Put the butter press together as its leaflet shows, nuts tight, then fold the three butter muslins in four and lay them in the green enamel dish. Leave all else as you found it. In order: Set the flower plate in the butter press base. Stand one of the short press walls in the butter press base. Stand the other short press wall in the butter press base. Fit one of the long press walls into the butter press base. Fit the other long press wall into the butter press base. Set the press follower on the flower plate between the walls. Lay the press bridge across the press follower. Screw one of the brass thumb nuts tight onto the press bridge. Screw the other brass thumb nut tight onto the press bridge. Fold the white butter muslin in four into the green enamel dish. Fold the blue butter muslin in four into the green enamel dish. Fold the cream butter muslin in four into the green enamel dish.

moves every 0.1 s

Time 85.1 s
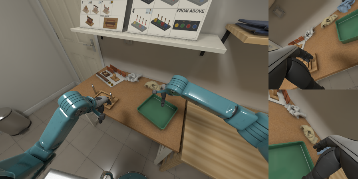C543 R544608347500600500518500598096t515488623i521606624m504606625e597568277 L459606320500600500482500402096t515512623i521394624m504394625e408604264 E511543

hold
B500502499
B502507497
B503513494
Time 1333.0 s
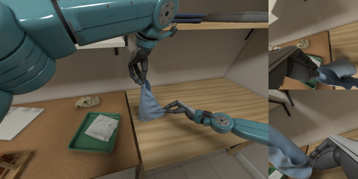C538 R541596328409541504504498600000t515545624i522551626m503545624e632554254 L507548327524595479573468440000t514456624i522449626m504455624e455507280 E488538

R516497501501494494500e501508485 L501503495498488494500
R517494501502493493500e500511484 L502503495498488494500
R519491501502492492500 L504504494498488494500
R521489501502492492500 L505504493497488494500
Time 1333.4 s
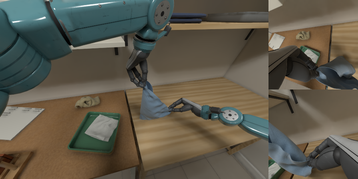C538 R549594328413550496493496600000t514546624i522551626m503546624e632558248 L508550324536592482580460455000t514456624i522449626m504455624e452508281 E488538

R522488501502492492500 L505504494497488494500
R522486500502491492500 L506504494497488495500
R522484500502491492500 L507503493498488495500
R522484499502492492500 L507503492498488494500
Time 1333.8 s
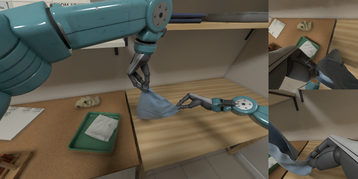C538 R559588328421560488480494598000t515546624i522552626m503546624e632560245 L511551322546588486583452471000t514456624i522449626m503454624e450509281 E488538

R521483498503492492500 L507503491497489494500e494499500
R520483498503492492500 L506503491497488494500e495494498
R519483498502492492500 L506503491498488495500e494495498
R517483497501493491500 L507503491499490495500e494497499
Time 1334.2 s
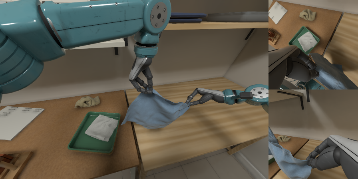C538 R568581327430569482469493595000t515546624i522552626m503546624e632559245 L514552318556583492582444488000t514456624i522449626m503454624e448508281 E488538

R516483496500495490500 L507503490499493495500
R515483495499497490500 L507503489500494496500
R514482495499497490500 L507502489500494496500
R514482494500497490500 L506502489500494496500
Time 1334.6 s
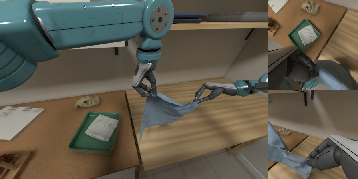C538 R575574325442578478463499593000t515546624i522552626m503546624e633556247 L518553314561579498579439496000t514456624i522449626m503454624e445507281 E488538

R513482494500497490500 L506502489499495496500
R511483494499497491500 L506502488499495496500
R510484494499497492500 L506502488500495497500
R509485494499498492500 L505502490500496497500
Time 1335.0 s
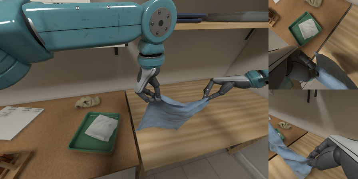C538 R581567322454585475459504591000t515546624i522552626m503546624e633553249 L521554309566575503575434502000t514456624i522449626m503454624e443507281 E488538

R509486494500498493500 L505501490500496497500
R508487494500498494500 L504501491500497497500e498488494
R507488495500498494500 L504501492500497498500e501479488
R506489495499498494500 L504501492500497498500e503478487
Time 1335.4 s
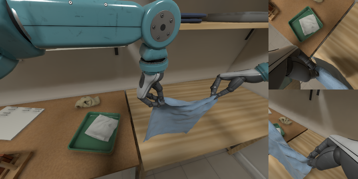C538 R584562319463589474458508590000t515546624i522552626m503546625e633551250 L523555305568573507572431506000t514456624i522449626m503454624e442502278 E488538

R505490496499498495500 L503502493500497498500e503482488
R504491496500499496500 L503501494500497498500e503484489
R503492496500499496500 L502500495e503488491
R502493497500499497500 L502500496500499499500e503490493
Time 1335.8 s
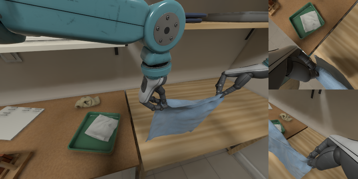C538 R587558317469591473457512589000t515546624i522552626m503546625e633549252 L524555303570571509570430509000t514456624i522449626m503454624e443495274 E488538

R502495498499499498500 L501501497500499499500e502493495
L501500498
hold
R500500500
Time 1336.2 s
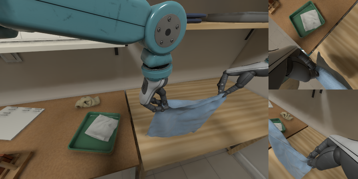C538 R587557317471592472456513589000t515546624i522552626m503546625e633548252 L524555302570570510570429509000t514456624i522449626m503454624e444494272 E488538

hold
hold
L500500500500499500500
hold
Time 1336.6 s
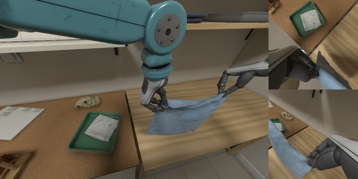C538 R587557317471592472456513589000t515546624i522552626m503546625e633548252 L524555302570570510570429510000t514456624i522449626m503454624e444494272 E488538

hold
hold
hold
hold
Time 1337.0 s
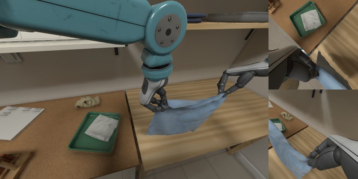C538 R587557317471592472456513589000t515546624i522552626m503546625e633548252 L524555302570570511570429510000t514456624i522449626m503454624e444494272 E488538

hold
hold
hold
hold
hold
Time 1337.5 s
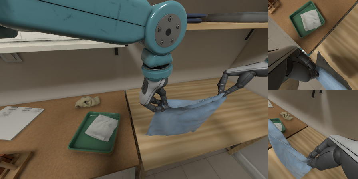C538 R587557317471592472456513589000t515546624i522552626m503546625e633548252 L524555302570570511570429510000t514456624i522449626m503454624e444494272 E488538

hold
hold
hold
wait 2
R500501501 L500503500499500500500
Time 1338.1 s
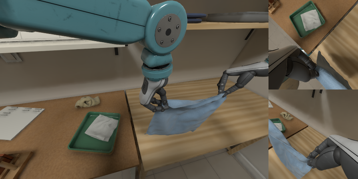C538 R587557317471592472456513589000t515546624i522552626m503546625e633548252 L524555302570570511570429510000t514456624i522449626m503454624e444494272 E488538

R501502502500500499500 L500506500
R501503503 L501509501498500500500
R501504504500499499500 L501510501498500500500
R502506505500499498500 L501513502497500500500
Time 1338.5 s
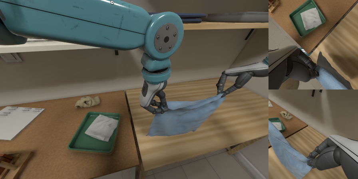C538 R588558318472592472456514589000t515546624i522552626m503546625e633548253 L525559302570571509570429512000t514456624i522449626m503454624e444496274 E488538

R502506506 L501515502497500500500
R501508508500500498500 L500517503496500499500e499515510
R500509509500500498500 L500517504496500499500e498520513
R499510511500499498500 L499518506496499500500e498523514
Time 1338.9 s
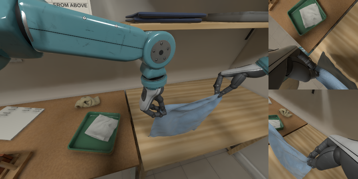C538 R588561321475592472456515588000t515546624i522552626m503546625e633547254 L525565303571570505569429515000t514456624i522449626m503454624e444502278 E488538

R498510512500499498500 L499518507496499500500e498523513
R498511513 L498517509496500499500e497525513
R497512515 L496516513496500499500e498525512
R497512516 L495515516497500500500e497525510
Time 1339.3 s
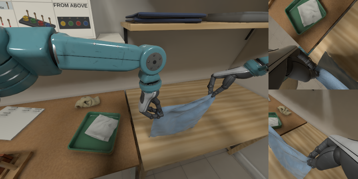C538 R587566327476593471455516588000t515546624i522552626m503546625e632544257 L524573307571570501568430520000t514456624i522449626m503454624e443512283 E488538

R497512517e499496505 L495514518497500500500e499526510
R496512517e497490510 L495514519e500526509
R496512517 L495513519498500500500e501526507
R497512517501501500500 L495512518e502522505
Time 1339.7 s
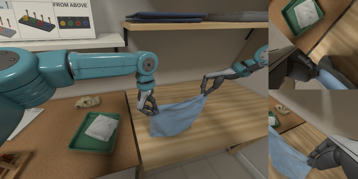C538 R585571334476593471455516588000t515546624i523552626m503546625e631540261 L522579315571570498568431523000t514456624i522449626m503454624e443523287 E488538

R497512518 L495512517
R496512518502501501500 L495511517
R496512518 L495511517
R497513517 L495511518
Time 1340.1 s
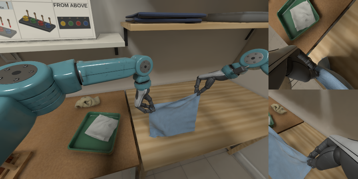C538 R584577342475593473456514589000t515546624i523552626m503546625e629537266 L521584322572570498568431523000t514456624i522449626m503454624e445529288 E488538

R497513517502500501500 L495512518
R497513517502501501500 L495512517501500500500e505516502
R497513516502501501500 L496512516502500500500
R497514516502501500500 L496513516
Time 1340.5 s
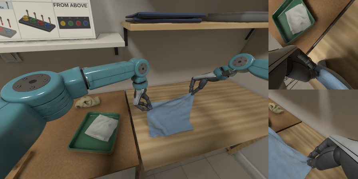C538 R582582349474593475457512589000t515546624i523552626m503546625e627534271 L519589329572570499568430522000t514456624i522449626m503454624e448535289 E488538

R497515516503501501500 L496514516502500500500
R497515515 L496514515
R497515515502501501500 L496514515502500500500
R497515515502501501500 L496513515503500501500
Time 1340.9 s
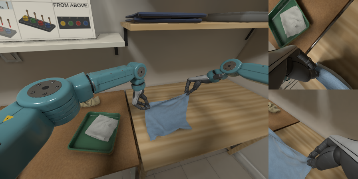C538 R580589355473594478458509590000t515546624i522552626m503546625e624533276 L517595336572570500568430521000t514456624i522450626m503454624e451539289 E488538

R497516514503501501500e492497512 L496514515503500501500e508512498
R498515513e492496511 L496513514503500501500e508512498
R498514512502501500500e492499511 L496513512503500500500
R498514510502501500500e494502509 L497511510503499500500
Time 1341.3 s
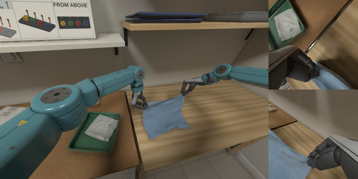C538 R579596361472594481458506591000t515546624i522552626m503546624e621532281 L516601341571570502569430518000t514456624i522450626m503454625e455544288 E488538

R499513508502501501500 L497510509503499501500
R500510507 L498508508
R499508506 L499506507502500500500
R499506505501500500500 L498505505
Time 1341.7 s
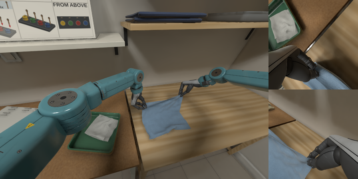C538 R578600364471594483459504591000t515546624i522552626m503546624e619533284 L515605345571570505569430517000t514456624i522450626m503454625e457546287 E488538

R499505503 L498503504
R500502502
L500500501
hold
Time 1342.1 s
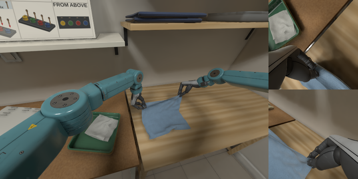C538 R578601365471594483459503591000t515546624i522552626m503546624e618534285 L515606346571570505569429516000t514456624i522450626m503454625e458547287 E488538

hold
hold
R501500497501500501500 L500500498501500500500
R502501495501501501500 L501500495
R502502492502501501500 L501501493501501501500
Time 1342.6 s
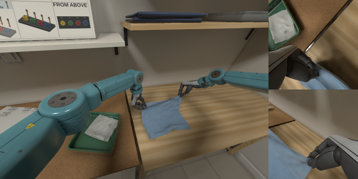C538 R579602364470594484460502591000t515546624i522552626m503546624e619534284 L515606345571570506569429515000t514456624i522450626m503454625e456546287 E488538

R503502490502501501500 L501501491502501501500
R504503487503501501500e510499486 L502502488e484503502
R503505484503501502500e510499483 L502502487502500500500e484505502
R504506483504501502500e512504482 L503503485502500500500
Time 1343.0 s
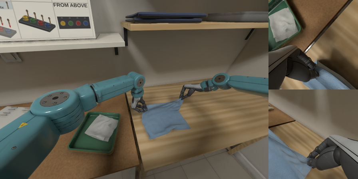C538 R580603359468594489461498592000t515546624i522552626m503546624e623535278 L516607340570571507570430513000t514456624i522450626m503454625e450547288 E488538

R504507482504502502500 L503504484502500500500
R504508482503502502500 L503506484502500500500e489507501
R504509482503501502500 L503507485e490512499
R504510483503501502500 L503508486501500500500
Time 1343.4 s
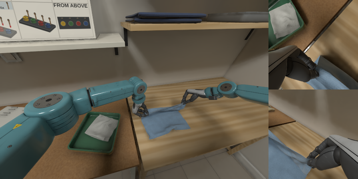C538 R581607352465594494463492593000t515546624i522552626m503546624e628539269 L518609334570571510570429511000t514456624i522450626m503454625e445550289 E488538

R504511483504501502500 L503508486502500501500
R503511484504501501500 L503509486502501501500
R503512484503501501500 L503510486502501500500e494510499
R503513485503502502500 L502512487502500500500e495516498
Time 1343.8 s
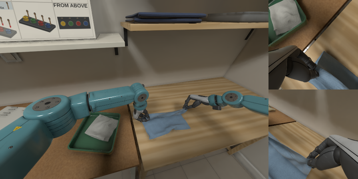C538 R583612345463593500465486593000t515546624i522552626m503546624e631545260 L519613328570571511570429508000t514456624i522450626m503454625e442553288 E488538

R504514486503502502500 L502512488503500500500e496519497
R504514486503501501500 L503512488503500500500e497519496
R503514486503501501500e502514483 L503513488503500501500e498517496
R502514486503501501500 L502513488502500501500e499519495
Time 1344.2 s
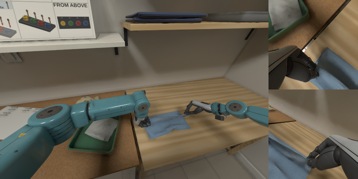C538 R584618339462592505468481593000t515546624i522552626m503546624e633550253 L520618323569571514571430505000t514456624i522450626m503454625e441561287 E488538

R503514487503501502500 L503513488502500500500e500527491
R503515487502501502500 L502513489502500500500e501531488
R503515487502501501500 L502513489502500500500e502529488
R502514488502501501500 L503513489502500500500e502524489
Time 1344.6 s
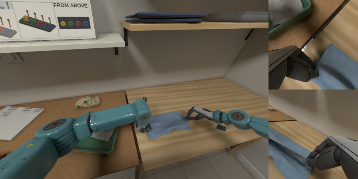C538 R585624334460591509469477592000t515546624i522552626m503546624e633555246 L521624318569571516571430503000t514456624i522450626m503454625e441573282 E488538

R502513489502501501500 L502512491502500500500e502519491
R502511491502500501500 L502511492e502514493
R502510493 L501509494e502510494
R502508495501501500500 L501507495e502507496
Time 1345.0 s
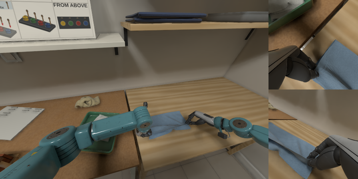C538 R586629330459590512470475592000t515546624i522552626m503546624e632561241 L522629315569570517571430502000t514456624i522450626m503454625e442579279 E488538

R501506496 L501505497e501504498
Le501502499
hold
R500500500
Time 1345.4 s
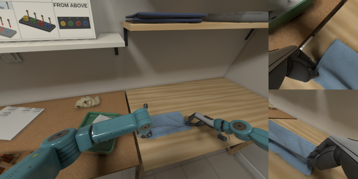C538 R586631329459590512471474592000t515546624i522552626m503546624e631562240 L522630314569570517571430502000t514456624i522450626m503454625e442581278 E488538

hold
Ri496479490 Li497521489
Rt503516492i497486494m502500498 Lt504482492i498514494m501503497
Rt501494500i499503499m501514501 Lt502500498i500497500m501491500
Rt501482501i500511499m500522502 Lt501513500i498488500m500489499
Rt502480501i500517500m500517501 Lt500516501i495485500m501484501
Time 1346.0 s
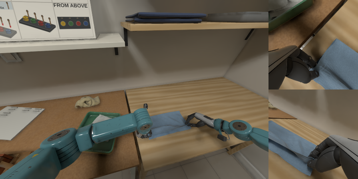C538 R586631329459590512471474592001t515541624i521556626m504558625e631562240 L522630314569570517571430502000t515458623i523446626m504447624e442581278 E488538

Rt501479500i500517499m501514500 Lt501516502i497486499m501487501
Rt500490500i499509500m501506500 Lt500507501i499494500m500493501
Rt499496500 Lt500501500i500499500
Li500502500
Rt500501500i500499500
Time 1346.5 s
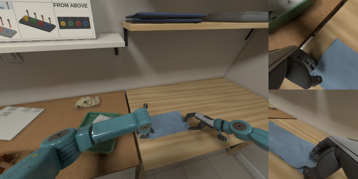C538 R586631329459590512471474592032t515523624i521570625m504570626e631562240 L522630314569570517571430502019t515471624i521436625m504437625e442581278 E488538

Lm500498501
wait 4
Lm500497501
R500499500
R501496500 L496500499
R501493499 L492499498
R501489498 L487498497m500497501
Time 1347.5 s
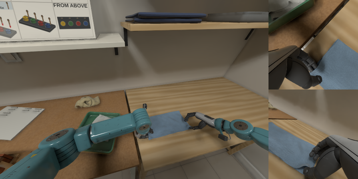C538 R586629329459590512471474592032t515523624i521570625m504570626e632561239 L520630313569570517571430502020t515471624i521436625m504436625e440581278 E488538

R502485499 L484497497e486505497
R502484499500499500500 L486495497500502501500m500501500
R501485498500498500500 L489494498499504502500
R500486498500497500500 L491492500498507504500
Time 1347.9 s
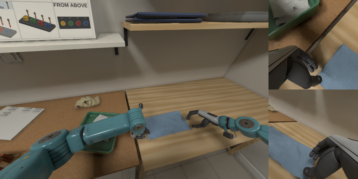C538 R587622328459590512470474592032t515523624i521570625m504570626e633558237 L515628312568571515572431500020t515471624i521436625m504435626e435581277 E488538

R500488498500496499500 L492491501497510505500
R499489498500496499500e499503496 L494490502497512505500
R498489498499496499500e499504497 L495489503497513505500
R497490499499496499500e499504499 L495488504497512505500
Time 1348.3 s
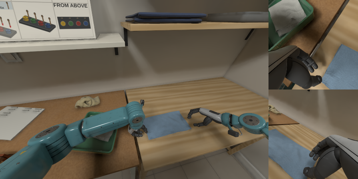C538 R587618327460591509464475590032t515523624i521570625m504570626e632559236 L511624312564577501576436491020t515471624i521436625m504436626e435576280 E488538

R497491499500495499500e499503500 L495487505497512505500e503479510
R496493498500495499500e499503500 L497486506498512505500e504473512
R496494498500496499500e499503501 L498487506498511505500e505473511
R496496499500497499500e500502501 L499490505498508504500e505479508
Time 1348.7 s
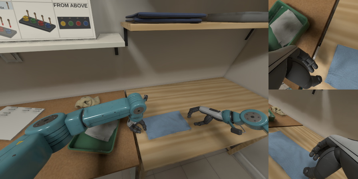C538 R585614326461592506458476587032t515523624i521570625m504570626e632560236 L510618314558581488578441480020t515471624i521436625m504436626e437567285 E488538

R497498500500498499500 L499492504499505503500e504484505
L499496502499503502500e502492503
Le500497501
L500500500500500500500
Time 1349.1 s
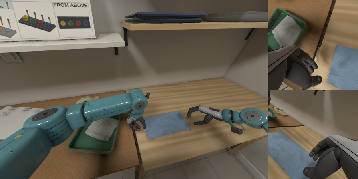C538 R584614326462592506456476587032t515523624i521570625m504570626e632560236 L509616315554582483579443477020t515471624i521436625m504436626e438562286 E488538

hold
Rt500497500i500503500m500503500 Lt500503500i500497500m500497499
R499500500500499500500t500491500i500509500m500508500 L500500500500502500500t500509500i500491500m500491499
R499499500t500489500i500511500m500511500 L500500501501503501500t500514500i500486500m500486500
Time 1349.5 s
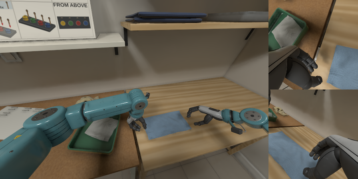C538 R584614326461592505455476586038t515521624i521573625m504574626e632560236 L509616315554582483579443476026t515474624i521433625m504433625e438562286 E488538

R498499499500498499500t500491500 L500498502502504501500t500515500i500485500m500486500
R497499499500497499500 L500497503502506501500
R496498500500496499500i500502500 L500497503502507502500
R496498500500496498500 L500497503502508502500m500498500
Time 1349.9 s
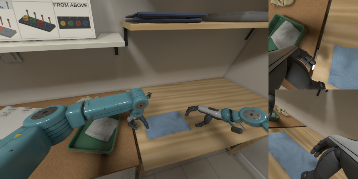C538 R583613326462593504452477584055t515512624i521581625m504582626e632560237 L509615316551584481578446468054t515488624i521418625m504419625e438560287 E488538

R496499499500496498500 L500497504502509502500
R495499499500495498500 L500496505502511502500
R494498499500494498500 L500496505503512503500
R493498499500494498500 L501496505504513503500
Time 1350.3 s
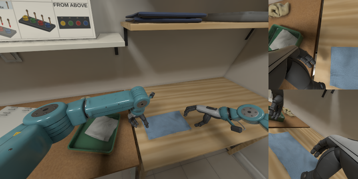C538 R581612325465594501445478581055t515512624i521582625m504582626e632558240 L509614318545586477573450454055t515489624i521418625m504418625e439558287 E488538

R492498499501493498500 L501496505504514503500
R491498499501493498500 L501495505504515504500
R490498499500492497500 L501495506504516504500
R490498499500492497500 L501496506504516504500
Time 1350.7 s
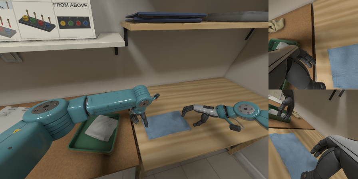C538 R578612325469595499436480574055t515512624i521582625m504582626e633557243 L509612320534590473564457436055t515489624i521418625m504418625e441555288 E488538

R490499499500493497500 L501497506504516504500
R490499498500493498500 L501497505504516504500
R490499499500492498500 L502497505504516503500e501491501
R490499499501492497500 L502497505504515503500
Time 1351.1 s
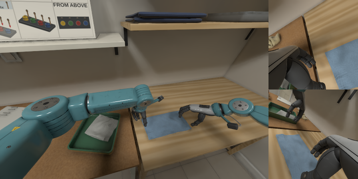C538 R573611324473596495427482566055t515512624i521582625m504582626e633554248 L509611322522593472549464420055t515489624i521418625m504418625e442552288 E488538

R489499499501493497500 L501498505504515504500
R488499499500493498500 L501498505504516504500e500500500
R488500499500492498500 L502498505504516503500e500505499
R489500499500492497500 L502499505504516503500
